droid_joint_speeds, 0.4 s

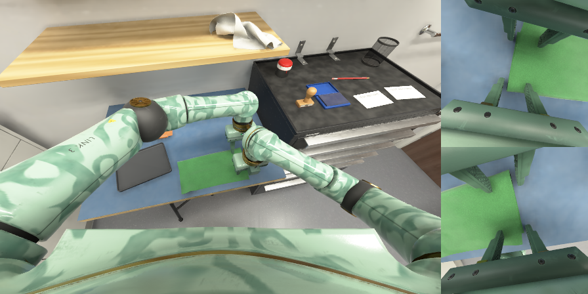R joints 36 26 -58 118 87 -132 103, 356 -94 840, 6 4 -100, 21 -98 -3, 46. L joints 79 -9 -99 53 118 -95 -76, 449 -77 840, -20 0 -98, -20 98 4, 43. Torso joints 343. Base. Head 0 58. Camera 133 0 1365, 53 0 -85, 0 -100 0

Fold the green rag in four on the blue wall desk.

[-0.02, 0.00, 0.00, -0.01, -0.04, 0.03, -0.04, 0.58, -0.02, -0.01, 0.00, -0.02, -0.02, 0.01, -0.01, 0.61, 0.000, 0.000, 0.000, 0.000, 0.00, 0.00]
